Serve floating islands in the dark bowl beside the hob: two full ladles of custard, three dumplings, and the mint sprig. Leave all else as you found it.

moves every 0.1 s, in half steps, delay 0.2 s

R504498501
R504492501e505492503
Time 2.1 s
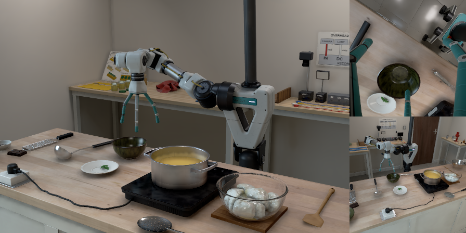C514 R455630729500600500587500451175t500404700i583548700m417548700e470565816

R504480501e511470504
R504464501e515446505
R503446503498500502500e517430506
R504432501e515420505
R504430501e511420504
R504432501e508422502
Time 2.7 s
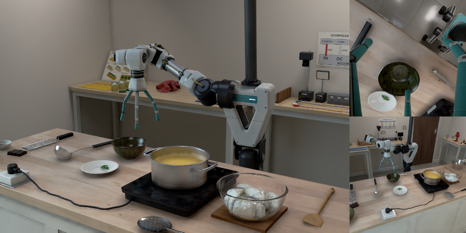C514 R455625729500600500587500451175t500404700i583548700m417548700e472558816

R502438498e504428501
R502438498e504430501
R502440498500500500500e502432500
R502440498e504432501
R502442498e504434501
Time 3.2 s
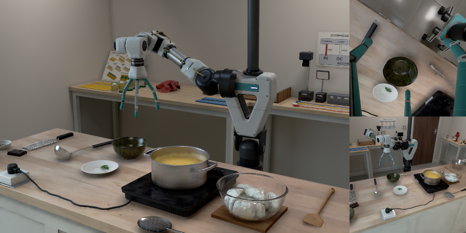C514 R456612729500600499587500451175t500404700i583548700m417548700e474542817

R502444500e504434501
R502446500e504430499
R502452498e504430499
R504464499500500500500e507440497
R504480499e505464497
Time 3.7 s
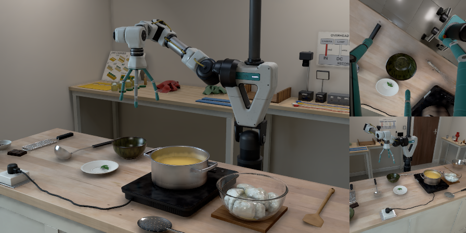C514 R455601729500600500587500451175t500404700i583548700m417548700e475528816

hold
hold
hold
B500502500
B501512500
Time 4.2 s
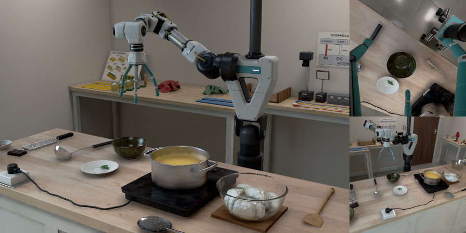C514 R455598729500600500587500451175t500404700i583548700m417548700e476519815

B502528500
B503544500
R519490490502500502500 B504555501
B504560501
B504557501
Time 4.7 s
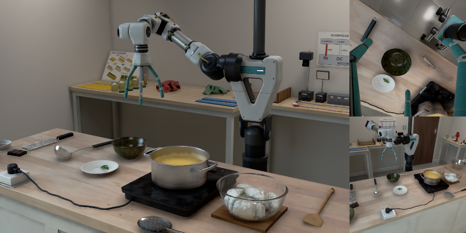C514 R464598723501600499587499451175t500404700i583548700m417548700e484519810

B504548500
B503535500
B502520500
R485504511
hold
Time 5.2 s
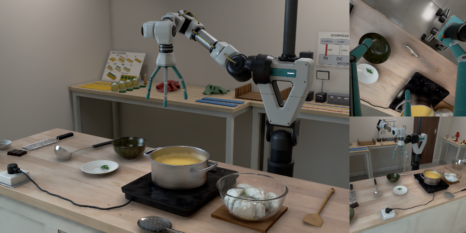C514 R489597706499600500587501451175t500404700i583548700m417548700e506519795

hold
hold
hold
hold
hold
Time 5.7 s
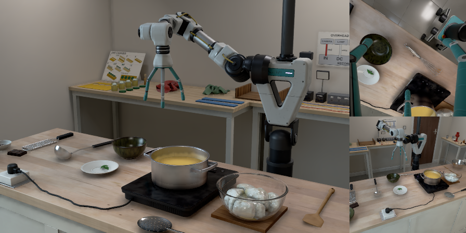C514 R485598708501600500587499451175t500404700i583548700m417548700e507520794

hold
hold
hold
R499500504500498502500t500503500i498499500m502499500 B500500500
R492504507499494504500t500508500i493496500m507496500
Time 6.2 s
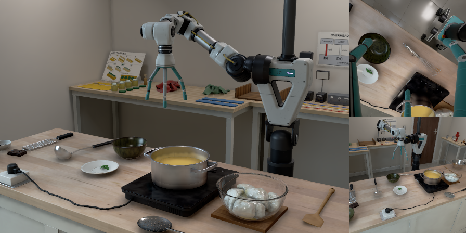C514 R487597707500600500587500451175t500404700i583548700m417548700e508519794

R479512514498486510500t500512500i490494500m510494500
R464522523497478516500t500511500i490495500m510494500
R448530532493470523500t500511500i491495500m509495500
R439536538492464527500t500511500i490495500m510495500
R432540540492462529500t500511500i491494500m509495500
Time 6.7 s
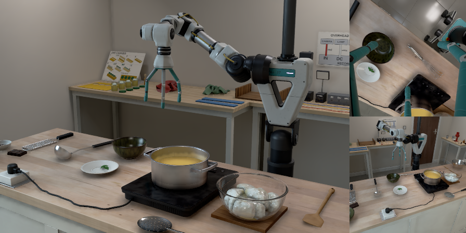C514 R483600709495600498591504458152t500418700i571541700m429541700e508521796

R429542542494460529500t500511500i491494500m509494500
R427542541493460531500t500511500i491494500m509494500
R429542544493460531500t500511500i490495500m510494500
R429542544493460531500t500511500i490495500m510495500
R427542545493460531500t500511500i490495500m510495500
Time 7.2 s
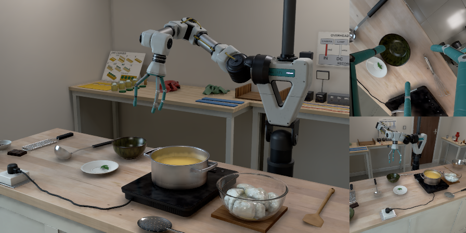C514 R467608716477597489596521483117t500436700i557532700m443532700e514527806

R427542543493460531500t500511500i490494500m510494500
R425542543491460531500t500512500i490494500m510494500
R427544543492460529500t500512500i490494500m510494500
R425544545492460529500t500512500i490494500m510494500
R425544545493462531500t500512500i490494500m511494500
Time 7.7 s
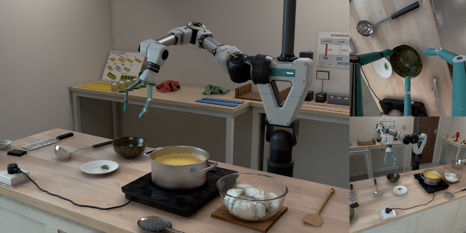C514 R451617724463590476591540508080t500455700i541524700m459523700e523533816

R425544545493462531500t500512500i489494500m511494500e522576538
R425544545493462531500t500513500i489494500m511494500
R423546543491460531500t500511500i489494500m511494500
R423546545491460531500t500506500i495497500m505497500
R421546542493460531500t500503500i495497500m505497500
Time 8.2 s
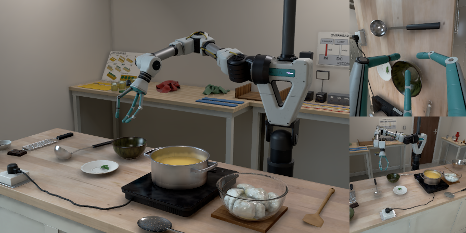C514 R435625732455580460577558528041t500475700i524514700m476514700e529545823

R421544542493460531500t500504499i496497499m504497499
R421544542493460531500t500508498i491494497m510494497
R422546540493460531500t500499500i499499500m501499500e484662480
R424544539494460529500t500497501m498501501
R434540533494464527500
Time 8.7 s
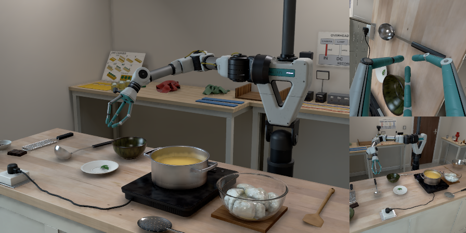C514 R419634740454568443554573542018t500485698i514508698m487508698e530569827

R443532526495470523500t500499500
R461520518496480518500
R477510511497488512500
hold
hold
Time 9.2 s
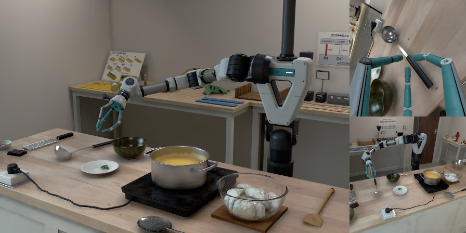C514 R407641746458558430532581549026t500480699i517510700m483510700e525592821

hold
R502498498
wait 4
R505496497
R505494497
hold
R502496498
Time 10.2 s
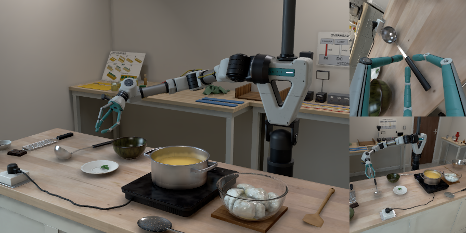C514 R406641746458557430530582549026t500480699i517510700m483510700e525594820

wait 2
R500500492
R496502481
R486510454
R475520427
R464528402
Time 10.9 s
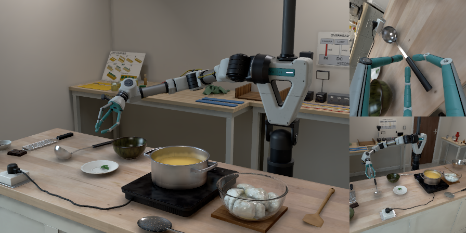C514 R406641745458557430530582549026t500480699i517510700m483510700e524594820

R460534391
R463538400502498500500e433514442
R469540417
R477542444
R485540464
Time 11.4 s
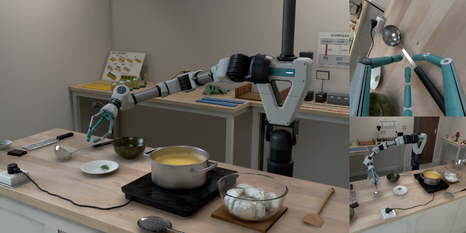C514 R399648726458557429530582549027t500480699i517510700m483510700e514595812

R494532480
R498522491
R501512496
hold
hold
